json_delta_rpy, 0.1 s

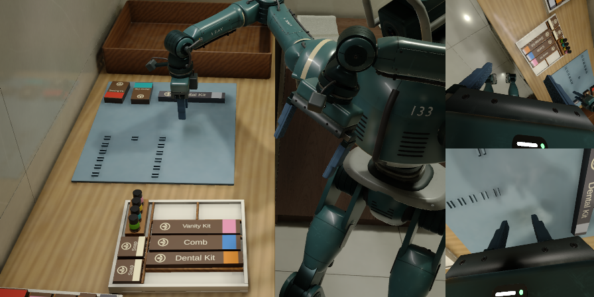R 160 -573 83, -1 0 -100, -82 -57 1, 48. L 419 -47 349, 24 -21 -95, -18 -97 17, 110. Base. Camera 1110 297 956, -62 -48 -62, -61 80 0

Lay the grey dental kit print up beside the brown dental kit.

{"right": {"position": {"x": -18.4, "y": -16.0, "z": -0.2}, "rotation": {"roll": 0.1, "pitch": -0.1, "yaw": 0.0}}}
